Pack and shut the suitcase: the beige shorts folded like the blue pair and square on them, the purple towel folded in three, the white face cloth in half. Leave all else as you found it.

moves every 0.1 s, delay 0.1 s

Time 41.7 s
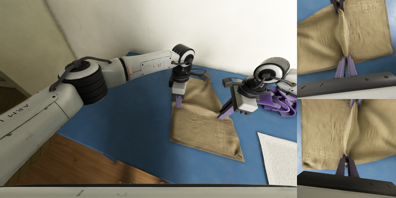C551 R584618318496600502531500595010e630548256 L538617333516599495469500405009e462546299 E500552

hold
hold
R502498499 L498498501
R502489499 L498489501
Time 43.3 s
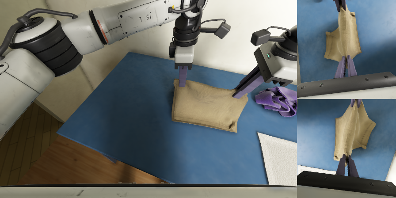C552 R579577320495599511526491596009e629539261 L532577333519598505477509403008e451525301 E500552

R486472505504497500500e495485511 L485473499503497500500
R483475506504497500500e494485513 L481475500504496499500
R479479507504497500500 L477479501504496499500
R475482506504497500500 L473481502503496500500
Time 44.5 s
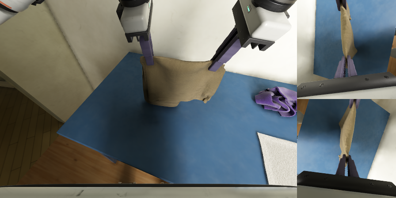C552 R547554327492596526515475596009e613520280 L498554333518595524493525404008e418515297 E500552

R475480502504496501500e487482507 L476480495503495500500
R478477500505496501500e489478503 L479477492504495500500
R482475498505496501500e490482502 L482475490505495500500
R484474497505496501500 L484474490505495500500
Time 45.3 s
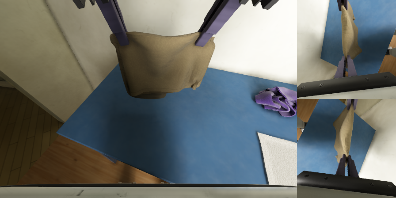C552 R531532325485591538505463593008e604506283 L482532325514592538508537407008e406502288 E500552

R495483497e499486494 L495483492503497500500e496483488
R498489497502499501500e500490494 L497489494502498500500e497488491
R498495499e500495497 L498495498e498494495
Re500498499 L499498500
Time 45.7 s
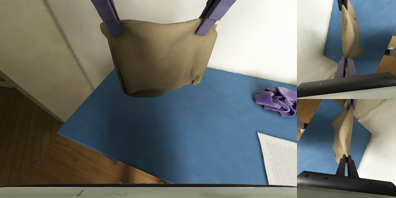C552 R529527324483590540503460592008e604502281 L481527323513590541511540409008e404496284 E500552

hold
hold
hold
hold
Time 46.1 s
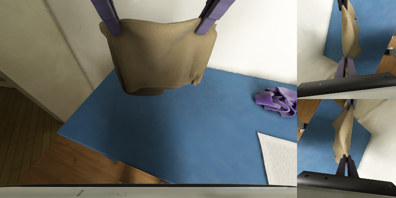C552 R529527324483590540503460592008e604502281 L481527323513590541511540409008e404496284 E500552

hold
hold
hold
hold
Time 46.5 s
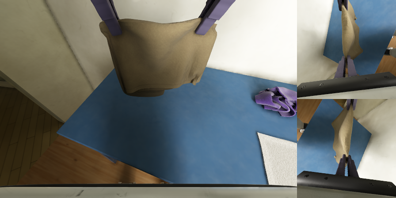C552 R529527324483590540503460592008e604502281 L481527323513590541511539409008e404496284 E500552

hold
hold
hold
hold
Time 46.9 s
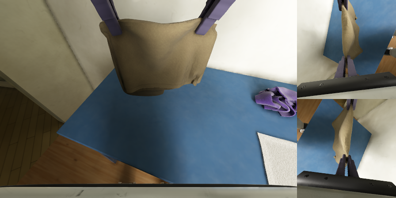C552 R529527324483590540503460592008e604502281 L481527323513590541511539409008e404496284 E500552

hold
hold
hold
hold
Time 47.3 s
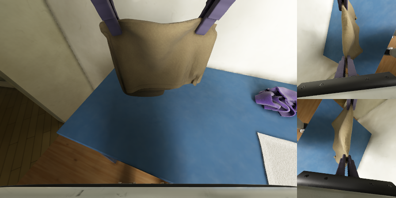C552 R529527324483590540503460592008e604502281 L481527323513590541511539409008e405496284 E500552

hold
hold
hold
hold
hold
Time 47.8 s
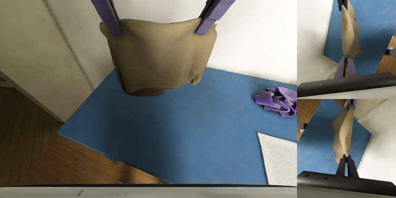C552 R529527324483590540503460592008e604502281 L481527323513590541511539409008e404496284 E500552

hold
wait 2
B500500497
B499500492
B499500487
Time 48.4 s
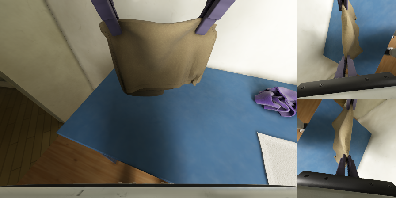C552 R529527324483590540503460592008e605502280 L481527323513590541511539409008e405496284 E500552

R501499499 B498500481
B498500476
L501500499 B498500471
B497500465
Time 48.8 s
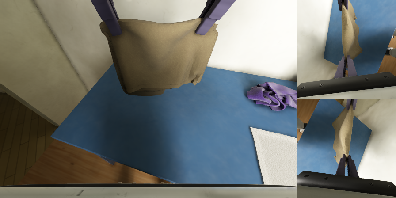C552 R529527324483590540503460592008e605502279 L481527323513590541511539409008e405496285 E500552

R501500500 B497500460
L501499500 B497500456
B496500451
B495500446
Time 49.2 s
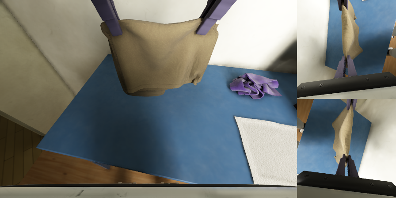C552 R530527324483590540503460592008e606502278 L481527323513590541511539409008e406496285 E500552

B495501443
B495501439
B495500435
B495500431
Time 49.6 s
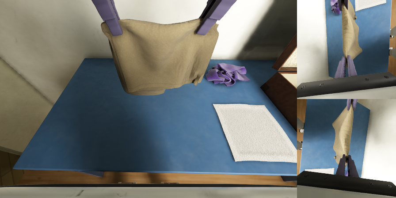C552 R530527324483590540503460592008e607502278 L481527323513590541511539409008e407496286 E500552

B495500429
B494501426
R500499499 B494501424
R501499499 B494500421
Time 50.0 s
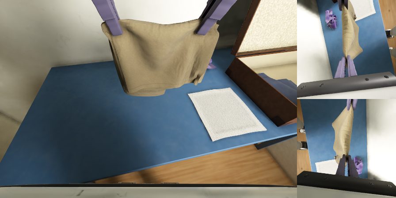C552 R530527324483590540503460592008e607502277 L481527323513591541511539409008e407496286 E500552

B494500420
B493501418
L500499499 B493501417
L500499499 B494500417
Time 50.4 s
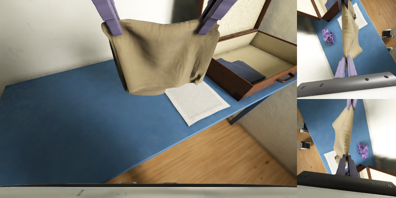C552 R530527324483590540503460592008e607502277 L481527323513591541511539409008e407496286 E500552

B494500417
B493501417
B493501417
B494500417
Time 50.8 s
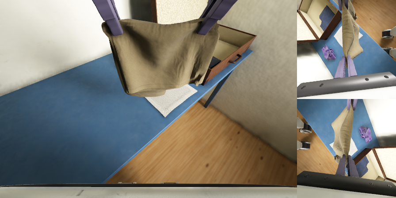C552 R530527324483590540503460592008e607502277 L481527323513591541511539409008e407496286 E500552

B494500419
B494501421
B494501422
B494500424
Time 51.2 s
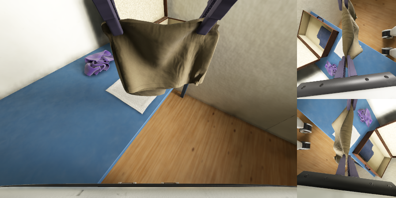C552 R530527324483590540503460592008e607502277 L481527323513591541511539409008e407496286 E500552

B494500427
B494500430
B495500434
B495501437
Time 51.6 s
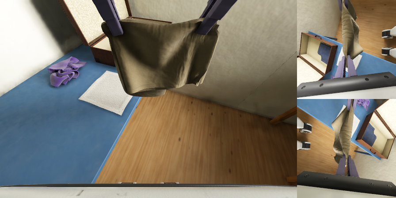C552 R530527324483590540503460592008e607502278 L481527323513591541511539409008e407496286 E500552

B495501440
R499500500 B496500444
B496500449
B496500454
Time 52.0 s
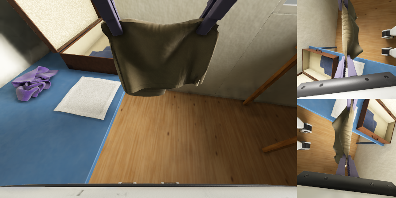C552 R530527324483590540503460592008e606502279 L481527323513590541511539409008e406496285 E500552

B497500458
L499499499 B497500463
L499500500 B498500468
R499499500 B498500473
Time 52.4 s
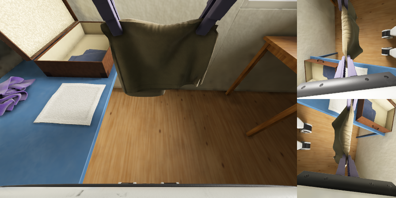C552 R530527324483590540503460592008e605502279 L481527323513590541511539409008e405496285 E500552

B498500478
B498500484
L499499500 B499500489
B500500494
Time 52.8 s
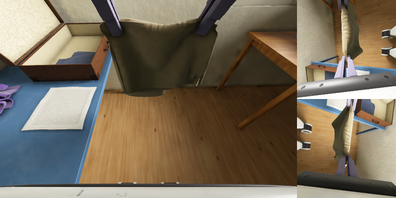C552 R529527324483590540503460592008e605502281 L481527323513590541511540409008e405496284 E500552

L499500500 B502500499
B507500501
B513500500
B520500500
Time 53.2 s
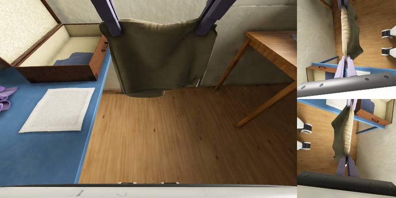C551 R530527324483590540503460591008e605502282 L481527323513590541511540409008e405497285 E500552

R500500501499500500500 B527500500
B534500500
L500500501 B539500500
B544500500
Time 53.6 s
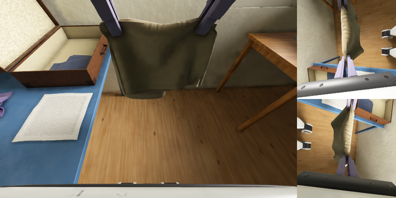C551 R529527324483590539503461592008e604502284 L481527323513590541511540409008e404497286 E500552

B549500500
B554500500
B558500500
B561500500
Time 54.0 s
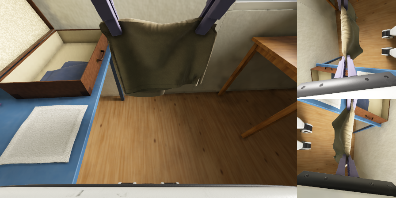C552 R529527324483590539503461592008e604502285 L481527323513590541511540409008e404496287 E500552

B564500500
R500500500 B567500500
B569500499
B570500499
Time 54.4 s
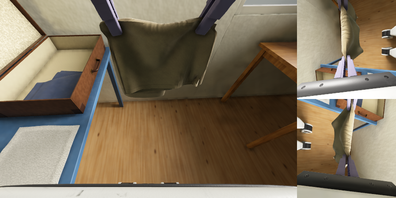C552 R529527324483590539503461592008e604502285 L481527323513590541511540409008e405496288 E500552

B570500500
B570500501
B570500500
B569500500
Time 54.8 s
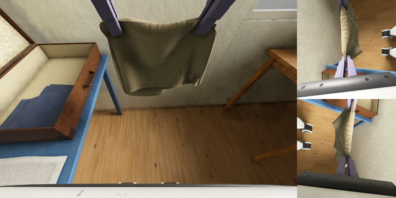C552 R529527324483590539503461592008e604502285 L481527323513590541511540409008e405496288 E500552

B566500500
B563500500
B561500500
B557500500
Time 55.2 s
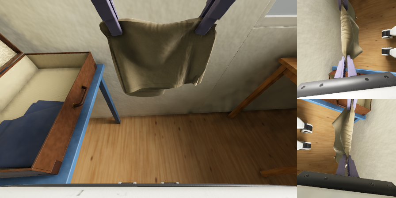C552 R529527324483590539503461592008e604502284 L481527323513590541511539409008e404496287 E500552

B553500500
B548500500
B543500500
B537500500
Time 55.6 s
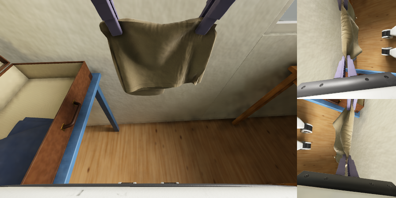C552 R529527324483591539503461592008e604502283 L481527323513590541511539409008e404496286 E500552

B531500500
B525500500
B519500500
B513500500
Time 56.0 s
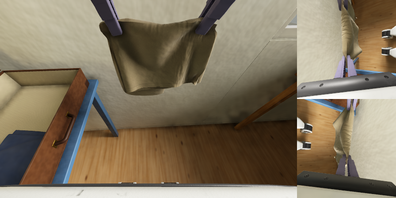C552 R529527324483591539503461592008e604502282 L481527323513590541511539409008e405496284 E500552

hold
B501500502
B500500508
B502500515
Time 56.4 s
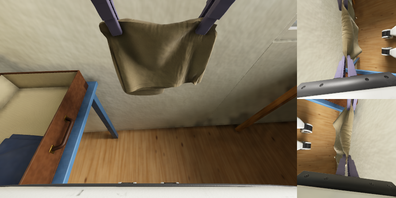C552 R529527324483590539503461592008e604502282 L481527323513590541511540409008e404496283 E500552

B502500523
R499500501 B503500530
L499499499 B503500537
B503500544
